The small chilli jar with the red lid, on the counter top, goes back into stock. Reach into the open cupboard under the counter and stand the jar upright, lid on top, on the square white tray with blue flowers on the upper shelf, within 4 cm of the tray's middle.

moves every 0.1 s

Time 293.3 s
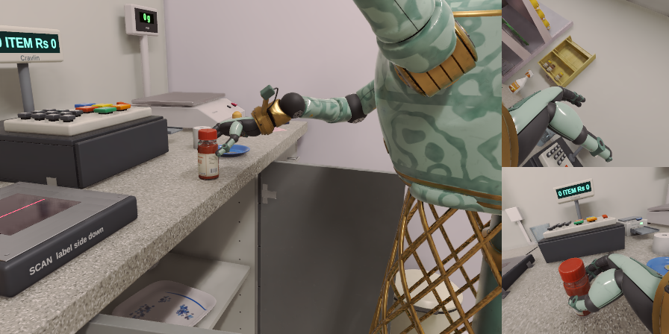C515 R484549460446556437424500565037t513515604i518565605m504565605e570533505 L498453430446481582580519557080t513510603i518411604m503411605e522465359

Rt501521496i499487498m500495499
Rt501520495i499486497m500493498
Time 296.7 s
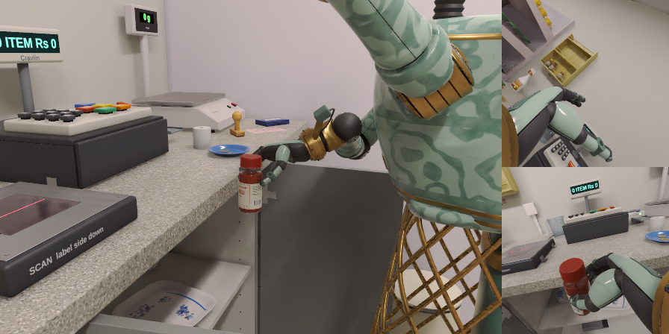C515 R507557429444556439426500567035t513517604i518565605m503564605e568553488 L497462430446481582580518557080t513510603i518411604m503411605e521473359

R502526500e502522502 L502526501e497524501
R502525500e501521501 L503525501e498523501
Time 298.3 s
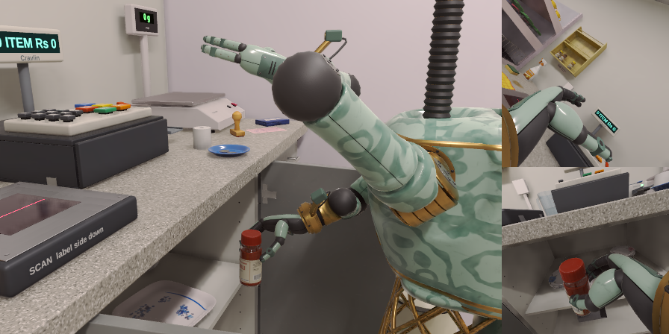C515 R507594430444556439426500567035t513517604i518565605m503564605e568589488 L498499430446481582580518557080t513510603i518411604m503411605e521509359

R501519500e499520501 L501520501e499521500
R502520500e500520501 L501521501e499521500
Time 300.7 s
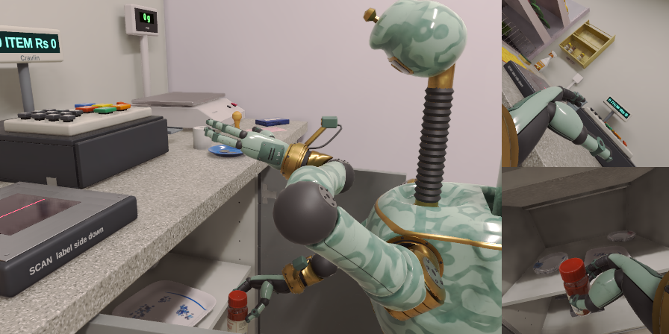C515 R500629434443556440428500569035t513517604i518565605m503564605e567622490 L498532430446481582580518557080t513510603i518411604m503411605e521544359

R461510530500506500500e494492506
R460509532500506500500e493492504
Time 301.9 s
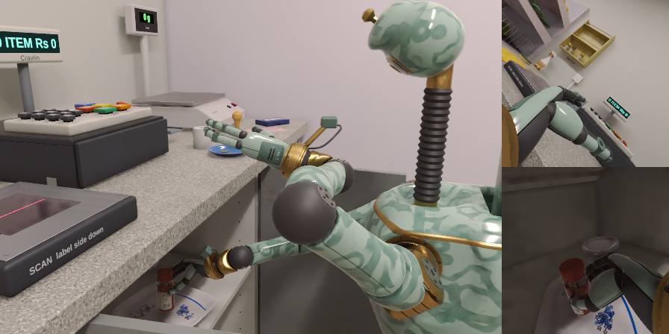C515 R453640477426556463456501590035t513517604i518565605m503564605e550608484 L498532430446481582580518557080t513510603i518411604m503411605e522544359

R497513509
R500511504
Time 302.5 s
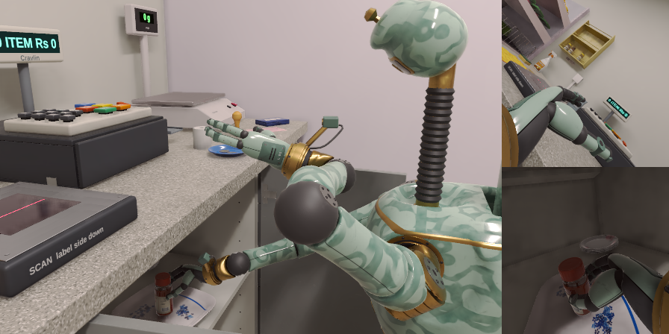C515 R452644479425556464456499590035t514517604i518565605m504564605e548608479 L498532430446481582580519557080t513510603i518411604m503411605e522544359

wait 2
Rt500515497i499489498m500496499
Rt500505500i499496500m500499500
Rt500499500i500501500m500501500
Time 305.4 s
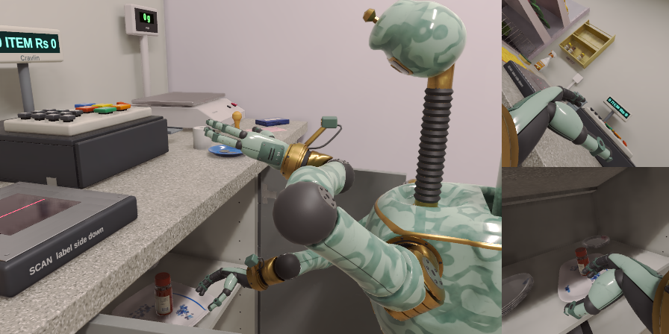C515 R480633453426556464456500590060t513503605i518575605m504576605e561619486 L498532430446481582580518557080t513510603i518411604m503411605e522544359

hold
hold
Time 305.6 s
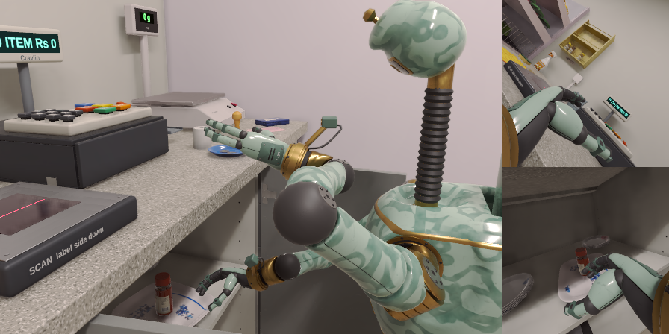C515 R480633453426556464456500590060t513503605i518575605m504576605e561619486 L498532430446481582580518557080t513510603i518411604m503411605e522544359

hold
hold
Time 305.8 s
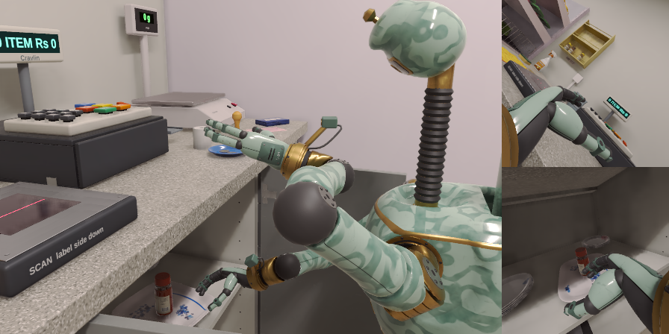C515 R480633453426556464456500590060t513503605i518575605m504576605e561619486 L498532430446481582580518557080t513510603i518411604m503411605e522544359

done
